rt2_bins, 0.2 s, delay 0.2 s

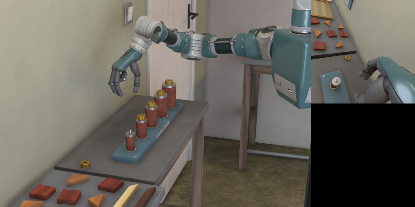R 570 -198 207, -6 12 -99, 98 17 -4, 39, tips 15 20 124, 24 73 125, 6 74 126, -10 41 66, -21 39 59. Base. Camera 896 1414 752, -24 -91 -34, -97 25 0

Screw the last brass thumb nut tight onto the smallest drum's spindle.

0 131 141 135 120 124 141 152 128 128 128 128 128 128 128 128 128 128 128 128 128 128 128 128 128 128
